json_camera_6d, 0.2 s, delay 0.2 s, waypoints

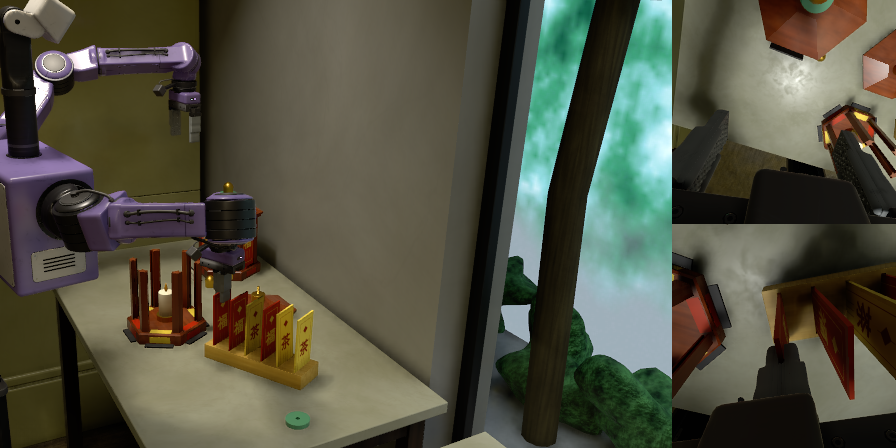R -270 170 1720, -5 94 32, 88 20 -43, 3. L -429 -254 2053, -6 95 32, 66 28 -70, 94. Base. Camera 885, 5 -94 -32
{"right": {"position": [-0.270, 0.170, 1.720], "rotation": [0.472, -0.262, 0.842, 0.880, 0.197, -0.432], "gripper": 0.003}, "left": {"position": [-0.429, -0.254, 2.053], "rotation": [0.750, -0.172, 0.639, 0.659, 0.275, -0.700], "gripper": 0.094}, "base": [0.000, 0.000, 0.000]}

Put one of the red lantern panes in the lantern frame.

{"right": {"position": [-0.268, 0.139, 1.709], "rotation": [0.480, -0.260, 0.838, 0.876, 0.199, -0.440], "gripper": 0.000}, "left": {"position": [-0.428, -0.254, 2.053], "rotation": [0.750, -0.175, 0.638, 0.659, 0.277, -0.699], "gripper": 0.094}, "base": [0.000, 0.000, -0.001]}
